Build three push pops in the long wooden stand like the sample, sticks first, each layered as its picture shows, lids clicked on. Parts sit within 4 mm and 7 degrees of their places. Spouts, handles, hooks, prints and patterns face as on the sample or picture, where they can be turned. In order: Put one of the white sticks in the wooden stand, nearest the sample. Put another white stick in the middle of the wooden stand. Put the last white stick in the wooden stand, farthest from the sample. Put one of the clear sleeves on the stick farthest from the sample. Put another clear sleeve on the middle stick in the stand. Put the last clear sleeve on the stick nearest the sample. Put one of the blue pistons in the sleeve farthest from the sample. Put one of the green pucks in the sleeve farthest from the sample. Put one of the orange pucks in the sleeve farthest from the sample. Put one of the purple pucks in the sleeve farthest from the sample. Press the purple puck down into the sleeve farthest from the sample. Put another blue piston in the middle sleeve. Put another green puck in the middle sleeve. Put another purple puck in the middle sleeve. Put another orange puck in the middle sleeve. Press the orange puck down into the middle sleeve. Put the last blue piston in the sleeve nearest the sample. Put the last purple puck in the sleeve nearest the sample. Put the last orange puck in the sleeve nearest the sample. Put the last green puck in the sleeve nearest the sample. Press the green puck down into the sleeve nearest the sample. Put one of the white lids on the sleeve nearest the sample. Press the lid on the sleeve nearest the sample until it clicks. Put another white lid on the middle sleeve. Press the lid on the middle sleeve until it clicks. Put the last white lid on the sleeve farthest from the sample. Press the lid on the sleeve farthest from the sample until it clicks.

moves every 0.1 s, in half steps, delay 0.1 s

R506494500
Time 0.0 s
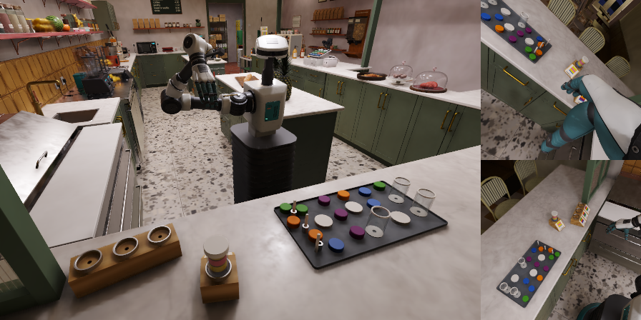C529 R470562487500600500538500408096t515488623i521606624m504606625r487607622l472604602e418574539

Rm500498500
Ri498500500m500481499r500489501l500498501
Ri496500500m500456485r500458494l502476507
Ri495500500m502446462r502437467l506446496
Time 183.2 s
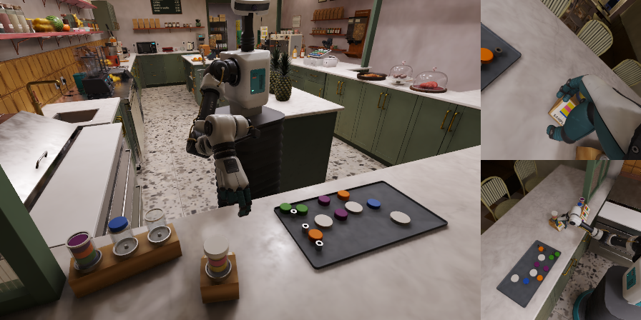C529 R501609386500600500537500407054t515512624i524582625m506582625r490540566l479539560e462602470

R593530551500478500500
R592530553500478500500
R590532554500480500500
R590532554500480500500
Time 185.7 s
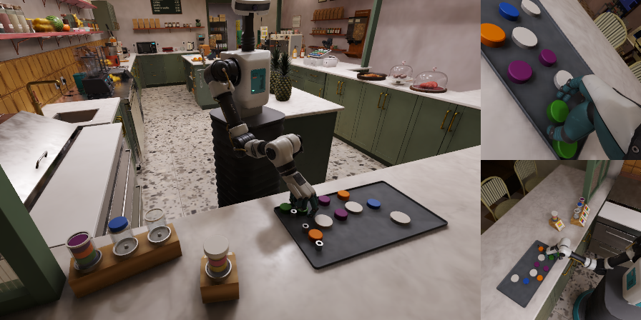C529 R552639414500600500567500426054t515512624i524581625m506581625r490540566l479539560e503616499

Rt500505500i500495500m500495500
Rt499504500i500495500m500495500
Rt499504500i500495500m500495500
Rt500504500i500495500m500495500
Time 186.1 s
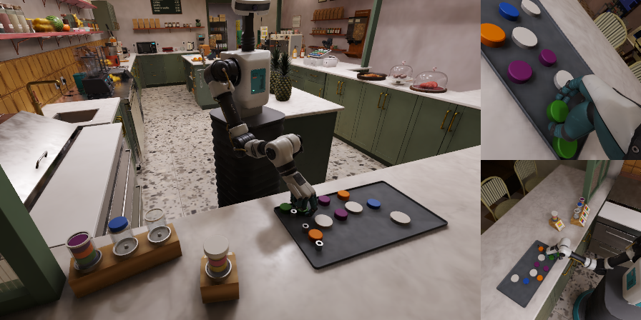C529 R552639414500600500567500426041t515519624i524574625m506574625r490540566l479539560e503616499

Rt500504500i500495500m500495500
Rt500499500i500497500m500500499
Rt501507499m500497499r500500499l500500499
Rt501514497i499495498m500494498r500500497l500500497
R501492502t502519496i499493498m500492498
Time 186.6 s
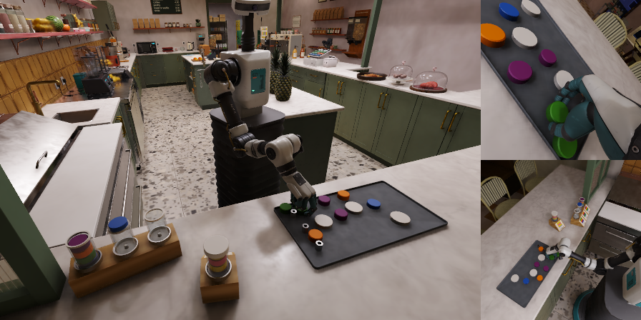C529 R552639414500600500567500426038t515519625i524571626m506572625r490540566l479539560e503616499

R500472503i499492498r500500497l501500497
R500448503i499491498m499491497r500500497
R494420500t501517496r500500497l501501498
R489402496500502500500r500500497l500500498
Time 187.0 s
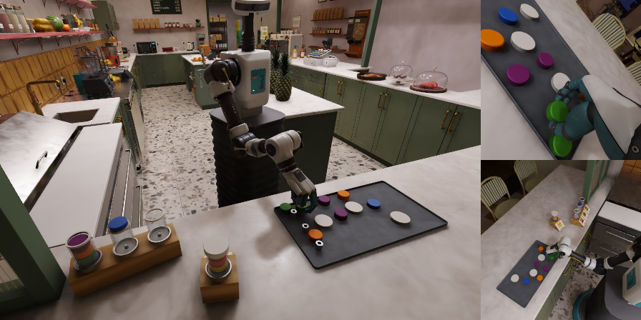C529 R552634414500600500567500426035t515521624i524571625m506571625r490540562l479539556e505615498

R478394493500506500500
R470396490500508500500m500491498r500501497l500500498
R457402487500512500500
R447408482501514502500
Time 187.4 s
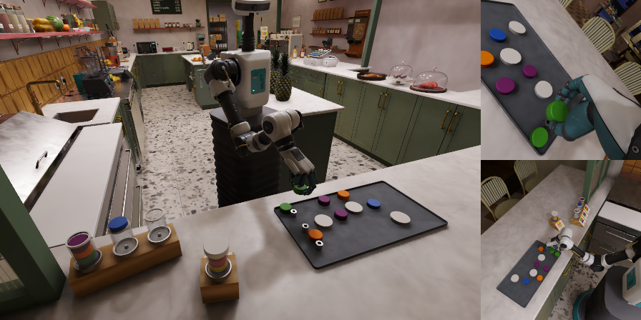C529 R547613412501600500564499424035t515521624i524570625m506571625r490540559l479539554e506610489

R435416477501516502500r499501499l500501499
R425426472500518500500
R418440471500522500500
R411448469500524500500t500517496r500501499l500501499
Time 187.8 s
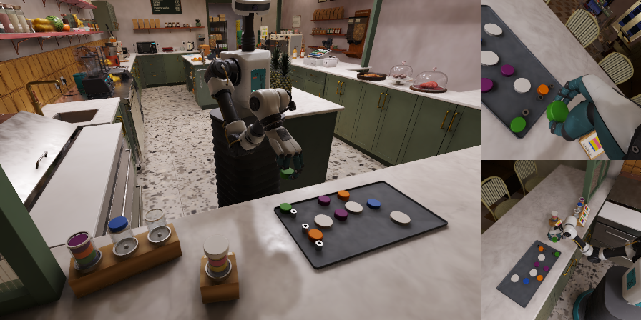C529 R534595407500600500555500416035t515521624i524570625m506571625r490542557l479540552e499604476

R407458467500524500500
R406466466498524501500
R406474466498524501500
R405478464500524500500
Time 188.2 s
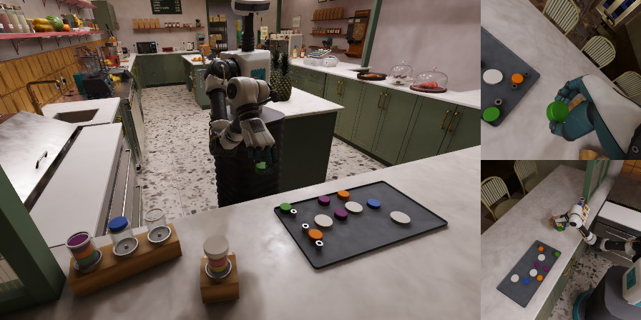C529 R514587399500600500539500408035t515521624i524570625m506571625r490542556l478541551e480599466

R402484464500524500500
R400488465500524500500
R403492465500526500500
R405494464498526501500
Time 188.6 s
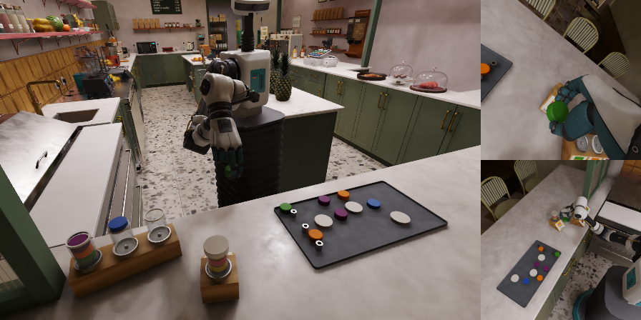C529 R492584391500600500521500402035t515521624i524570625m506571625r490542556l478541551e456591463

R403498463498524501500
R402500464498524501500
R402504464500524500500
R405506464500522500500
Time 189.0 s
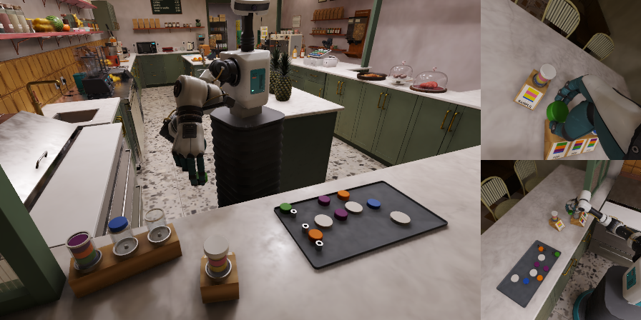C529 R470584383500600500503500400035t515521624i524570625m506571625r490542556l478541551e438582465

R403510463498522501500
R403512463498522501500
R405514464498522501500
R405518464498522501500
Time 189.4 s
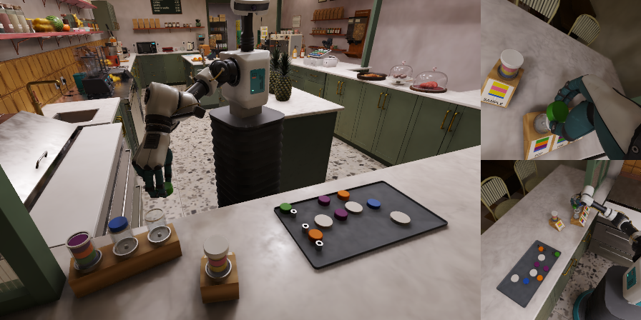C529 R449587374500600500486500401035t515521624i524570625m506571625r490542556l478541551e428573467

R409524466498518501500
R416528468498514501500
R435526477498510501500
R456522486498506501500
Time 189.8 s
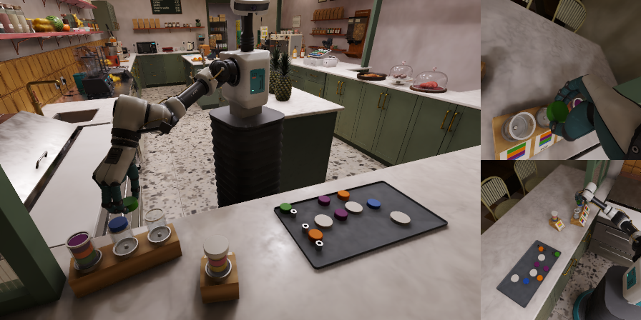C529 R429592366500600500473500404035t515521624i524570625m506571625r490542556l478541551e429572466

R479512494
hold
hold
hold
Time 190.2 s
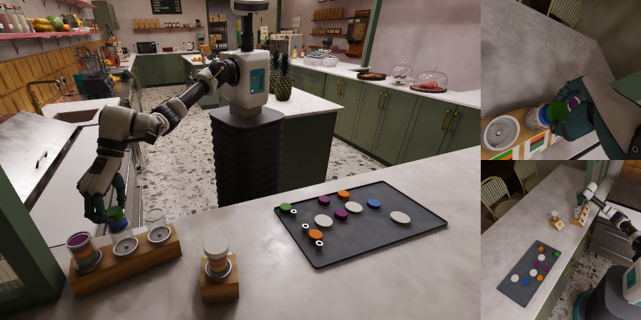C529 R422596364500600500470500405035t514521624i524570625m506571625r490542556l478541551e430572465

R503510503t502521495i498489498m500489496r500501500
R504522505t503534489i497482495m500483493
R504524505t504540484i497479493m500479491
R503518503t505542483i498478493
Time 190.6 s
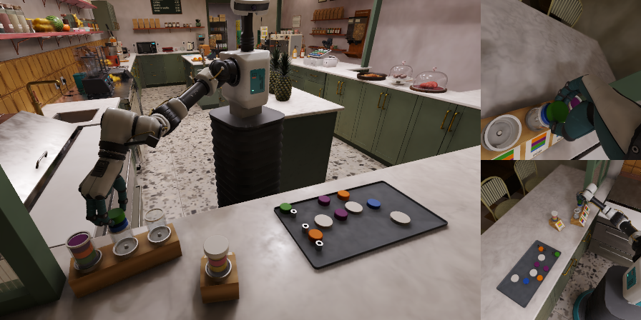C529 R423599364499600500470500405034t514521624i524570625m506571625r490543556l478541551e430573466

R501518504
R501518504m499479492
R503512503
hold
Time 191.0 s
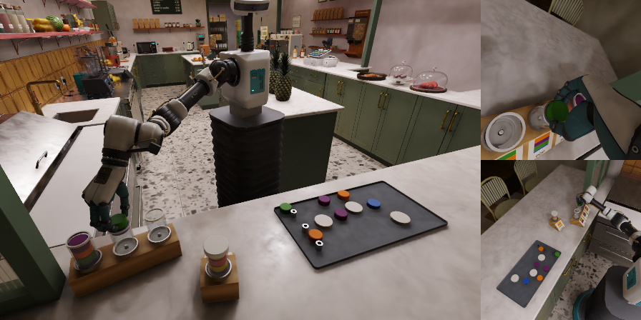C529 R423603364499600500470500404033t514522624i525569625m507571625r490543556l478541551e430575467

hold
Rt504532489i497484495m499484494
R500500503t501511498i499494499m500494499
Rt500499500i500501500m500501500
Rt500497500i500503500m500503500
Rt500496500i500505500m500505500
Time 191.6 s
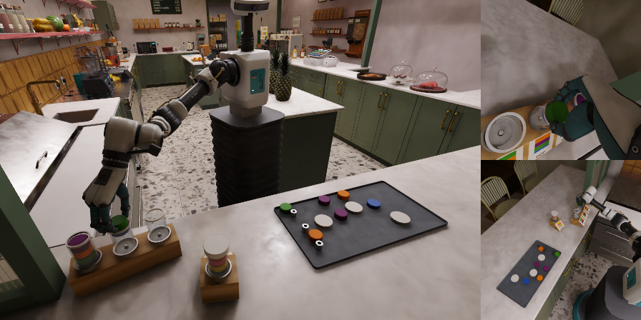C529 R423604364499600500470499404036t514520624i525570625m507571625r490543556l478541551e430575467

Rt501490500i499512500m500513500r500498503l500499501
Rt501492500i499509500m499514500r500499503l501498505
Rt501496500i499505500m499512500r500498506l500499504
Rt500501500m499503500r500499505l500499503
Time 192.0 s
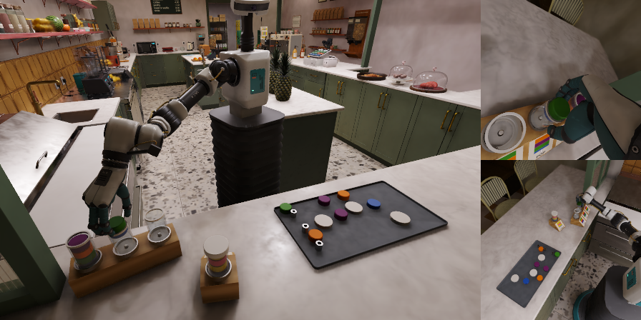C529 R422604364499600500470499405056t515511624i525581625m507583625r490542559l478540553e430575467

Rm500496501r500500504l500500502
R502490506t500501500m500494501r500500502
R502472506m500496500r500500502l501500502
R505452503
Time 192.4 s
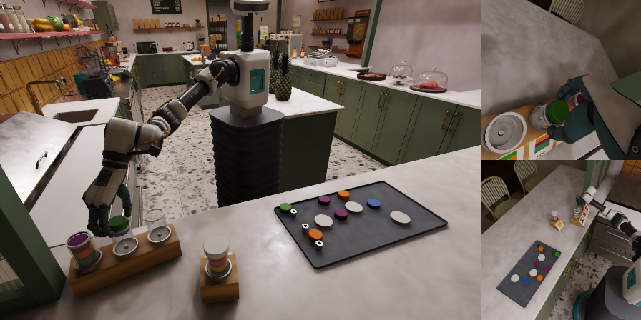C529 R423604364499600500470500405055t515512624i524581625m506583626r490541564l478540557e430575467

R522446504500492500500r500500502l500500502
R545454509500484500500
R569472514500474500500l500500501
R588486518500466500500
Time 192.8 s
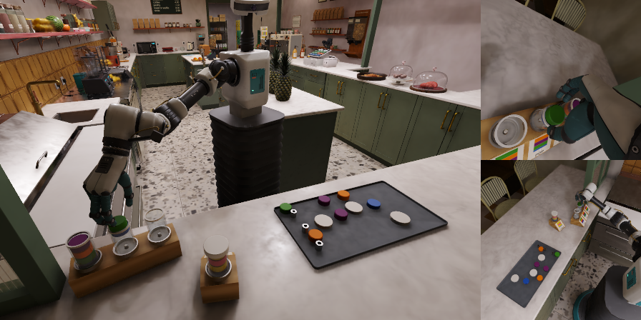C529 R427595364499600500476500403054t515512624i524581625m506581625r490541566l478539559e430573465

R596498522502462499500
R595506523502462499500
R598512526500462500500
R596514527499464498500
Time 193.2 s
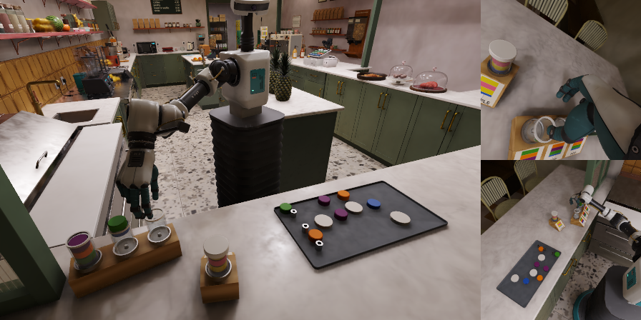C529 R447594368499600500502500400054t515512624i524581625m506581625r490541566l478539559e431576466

R596516530500464497500
R597518532502462499500
R596518533500462500500
R596518533500464500500
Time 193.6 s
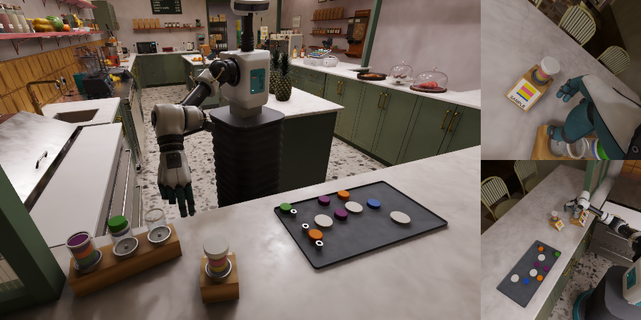C529 R467598374500600500529500404054t515512624i524581625m506581625r490541566l478539559e436582467

R594520537500464500500
R595522539500462500500
R597522540500462500500
R597522540502464499500
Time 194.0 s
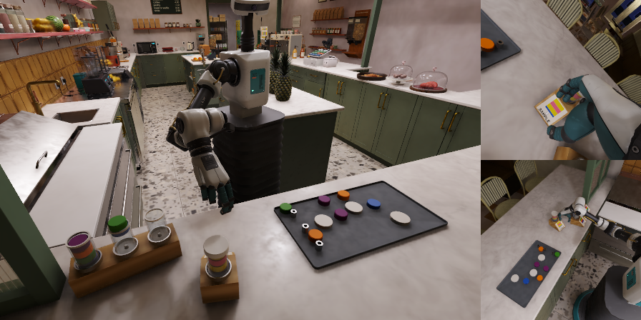C529 R488603381499600500555500416054t515512624i524581625m506581625r490541566l478539559e446590467

R595524544502464499500
R596526546500464500500
R595524547499464498500
R596524549499464498500
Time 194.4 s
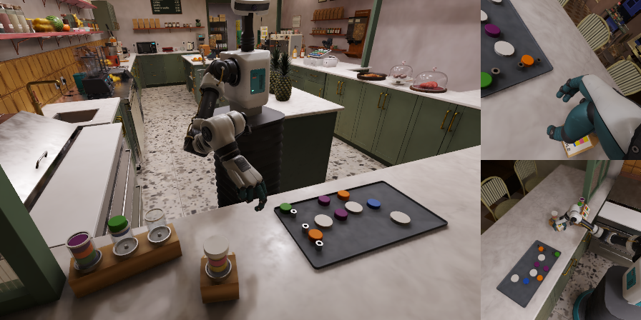C529 R508609390500600500575500434054t515512624i524581625m506581625r490541566l478539559e461599468

R595524550500464500500
R593524551500464500500
R594524553500466500500
R590526554500468500500
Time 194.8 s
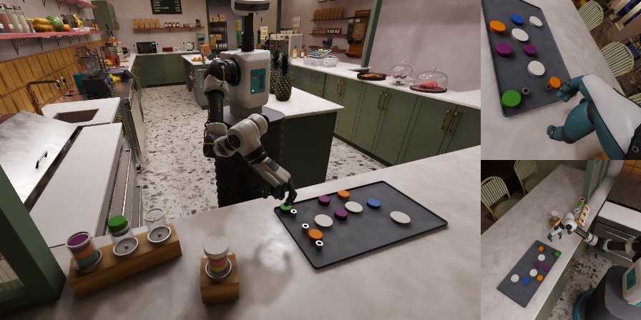C529 R529615400500600500590500457054t515512624i524581625m506581625r490541566l478539559e478605472

R590524554500468500500
R590522554500468500500
R591524558500468500500
R591524558500470500500
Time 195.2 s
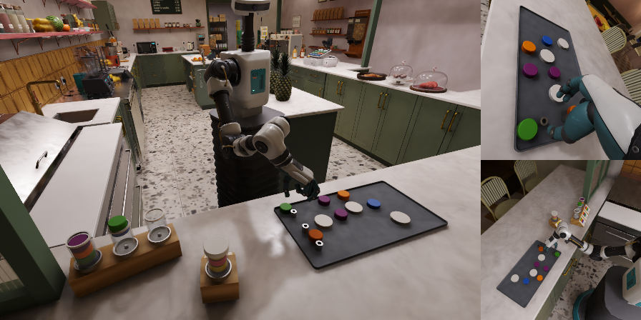C529 R549621411500600500598500480054t515512624i524581625m506581625r490541566l478539559e496607478

R590522557500474500500
R584520554500478500500
R568514544500484500500
R552508532499490498500
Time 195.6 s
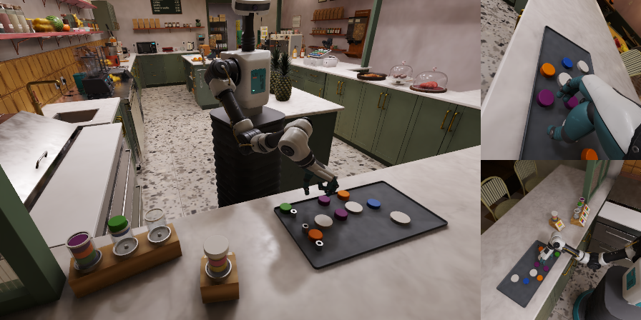C529 R566626421500600500600500498054t515512624i524581625m506581625r490541566l478539559e511605486

R529502517
hold
hold
hold
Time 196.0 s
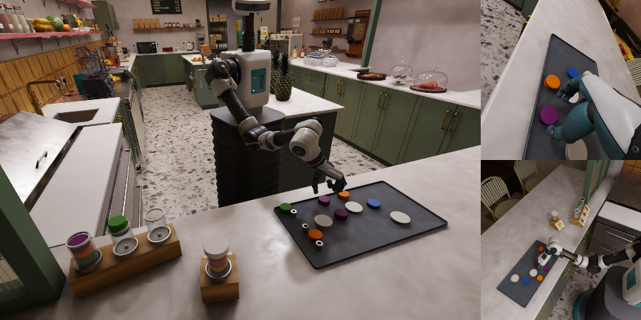C529 R575629426500600500600500505054t515512624i524581625m506581625r490541566l478539559e516604489

hold
R500518503
R500538503
R500544503
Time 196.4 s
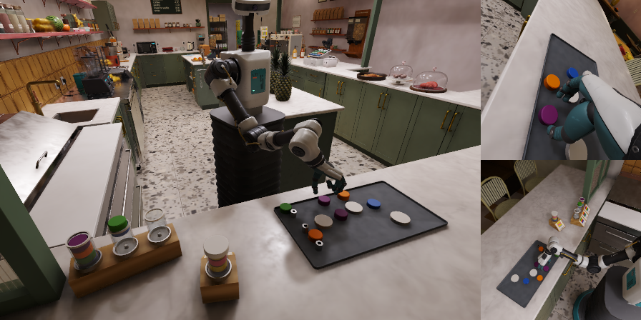C529 R575630426500600500600500505054t515512624i524581625m506581625r490541566l478539559e516605489

R500538503500500500500
R500522503
hold
hold
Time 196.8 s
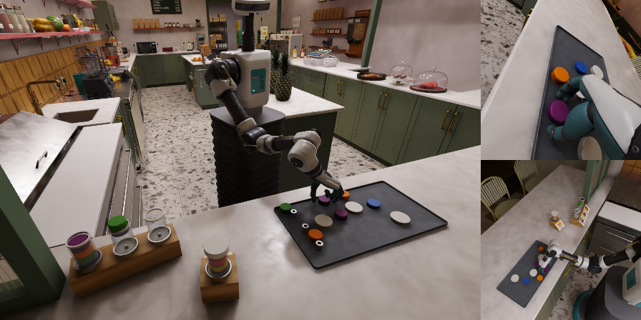C529 R575639426500600500600500504054t515512624i524581625m506581625r490541566l478539559e515606490

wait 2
Rt500505500i499495500m500495500
hold
Rt500505500i500495500m500495500
Rt500504500i500495500m500495500
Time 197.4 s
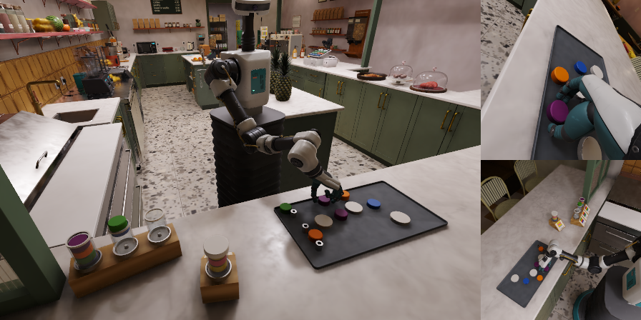C529 R575638426500600500600500504046t515516624i523577625m506577625r490541566l478539559e515606490

Rt500504500i500495500m500495500
Rt500504500i500495500m500495500
Rt500504500i500495500m500495500
Rt500501500i500499500m500499500
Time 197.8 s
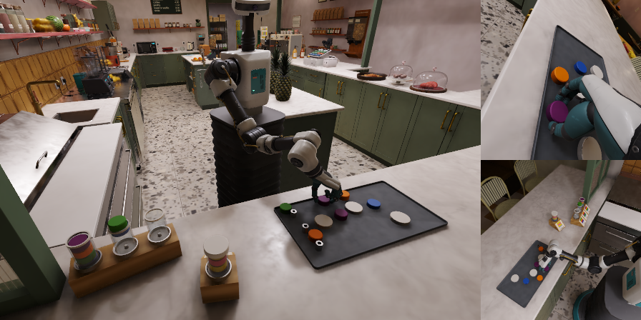C529 R575638426500600500600500504037t515519625i524571626m506572625r490541566l478539559e515606490

Rt501508499i500498499m500498499r500500499
Rt501515497i499495499m500495498r500500497l501500497
Rt501518496i499492498m500492497
Rr500500497
R498488501500502500500t501517496i499490498m500490497r500500497l500500498
R492470499500504500500l500500498
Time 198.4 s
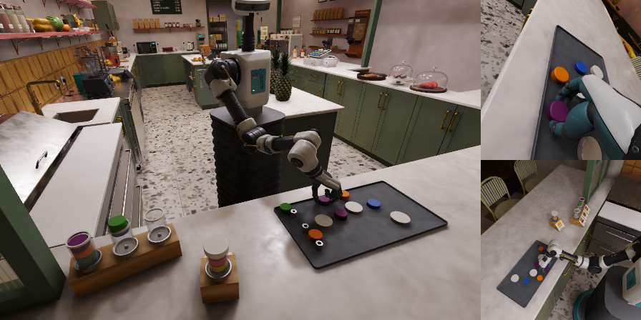C529 R575638426500600500600500504035t515521624i524571625m506572625r490541563l479539557e515606490

R474452491500510500500r500500497l501501498
R449442481500520500500r500500497l501501498
R428440473500530500500
R416442468500534500500r500501497l500500498
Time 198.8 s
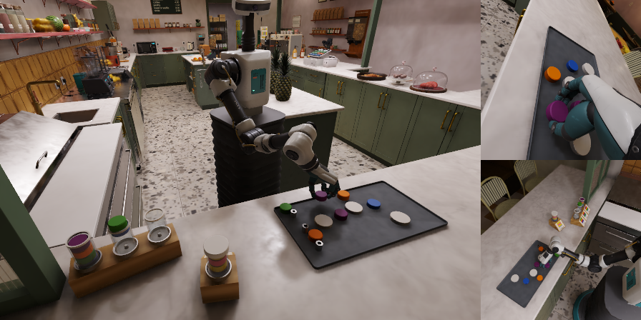C529 R569630424500600500600500496035t515521624i524570625m506571625r490541560l479540554e511607489

R409444466501536502500
R410448464501536502500
R407450464500538500500m500491498r499501499l500501499
R409452466500536500500
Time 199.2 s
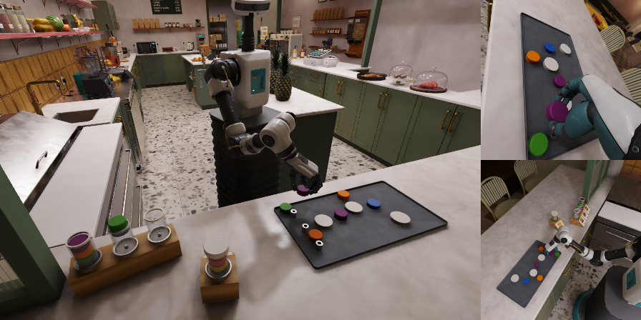C529 R552620417500600500596500473035t515521624i524570625m506571625r491541557l479540552e498610483

R407454464500536500500
R406458463500538500500
R406458463500538500500
R405460464501538502500
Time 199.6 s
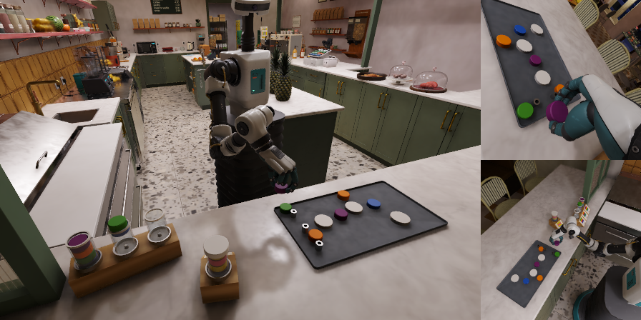C529 R529609408501600500583500444035t515521624i524570625m507571625r490542557l479541551e479608476

R406462466501538502500
R406464463498538501500
R406466463498536501500
R406466463500536500500
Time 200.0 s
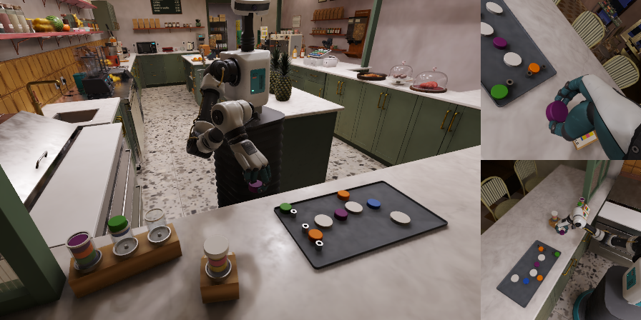C529 R511603400500600500567500425035t515521624i524570625m507571625r490542557l479541551e457601471

R403468463500538500500
R403470463500538500500
R402472461498538501500
R401474460498538501500
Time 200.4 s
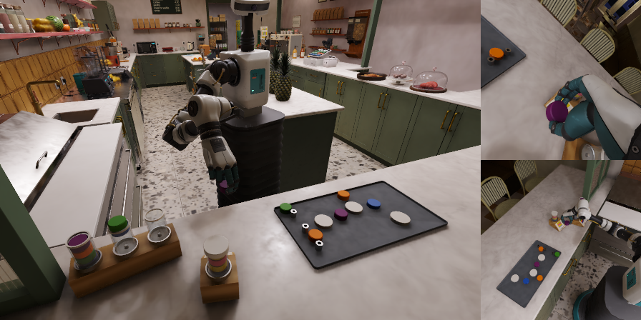C529 R487596391500600500540500409035t515521624i524570625m507571625r490542557l479541551e437588470

R402478461500538500500
R399478461500538500500
R399480461498536501500
R401484460498536501500
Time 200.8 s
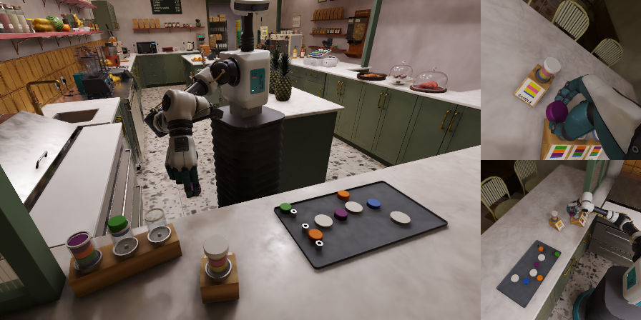C529 R468592383500600500516500401035t515521624i524570625m507571625r490542557l479541551e424574471

R399490458500536500500
R401494460500534500500
R401500460498532501500
R402506461500528503500
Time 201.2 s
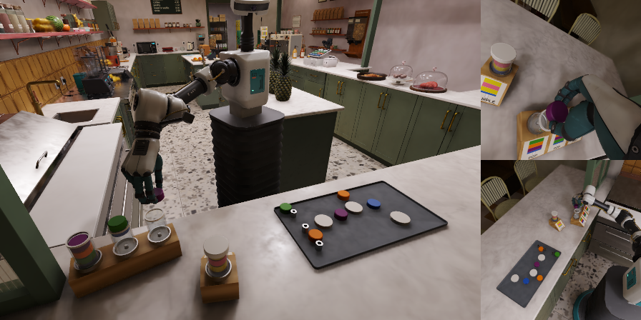C529 R446590374501600500489500401035t515521624i524570625m507571625r490542557l479541551e423570470

R416514468500520503500
R439518476498512501500
R464514486498506501500t502518496m499491497r500501499l500501500
R486506496
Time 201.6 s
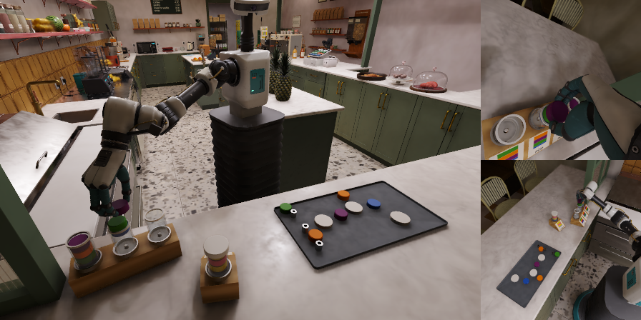C529 R426592365501600500471501404035t515521624i524570625m507571625r490542557l479541551e429571465

hold
hold
hold
R503512503t503528492i498486497m500486495r500500501l500499500
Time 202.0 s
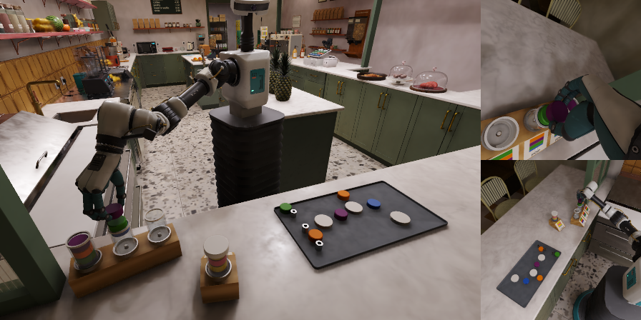C529 R422594364500600500470500405035t515521624i524570625m506571625r490543556l478542551e430571465

R503526503t505540484i497479493m500480491
R503528503t505541483
R501522504t504542483i498478493m499479491r500500499
R501524504m499479492
